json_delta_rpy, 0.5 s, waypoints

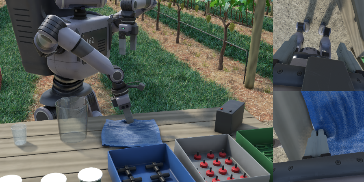R 485 -261 18, 24 16 -96, 54 -84 -1, 3. L 341 -19 248, 0 0 -100, 0 -100 0, 94. Camera 1093 -1405 617, -42 84 -34, 89 46 2

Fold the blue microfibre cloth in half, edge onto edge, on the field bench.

{"right": {"position": {"x": 22.0, "y": -35.2, "z": 45.8}, "rotation": {"roll": 0.1, "pitch": 0.2, "yaw": 0.0}, "grip": 0.00}, "left": {"position": {"x": 0.1, "y": -0.3, "z": 0.0}}}
